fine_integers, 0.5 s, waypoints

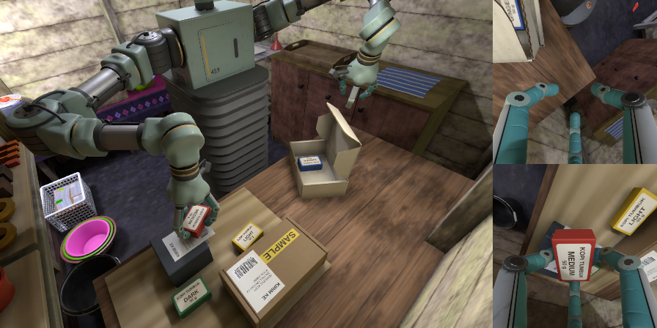R 457 -370 942, 11 -18 -98, 99 6 10, 52, tips 0 -36 146, 30 17 146, -28 16 146. L 439 284 1036, -22 22 -95, -97 6 24, 57, tips 0 37 147, 31 -18 146, -32 -18 146. Base. Camera 809 -439 1435, -60 42 -68, 62 78 -6
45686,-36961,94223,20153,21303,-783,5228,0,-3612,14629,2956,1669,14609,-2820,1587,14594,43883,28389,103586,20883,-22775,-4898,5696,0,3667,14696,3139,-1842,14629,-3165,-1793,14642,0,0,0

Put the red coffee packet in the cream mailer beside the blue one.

48804,-25612,94233,11972,26741,289,3738,0,-2666,14390,1929,922,14310,-1858,1024,14253,43879,28403,103580,20887,-22774,-4901,5741,0,3743,14633,3161,-1866,14634,-3180,-1778,14699,2,1,1
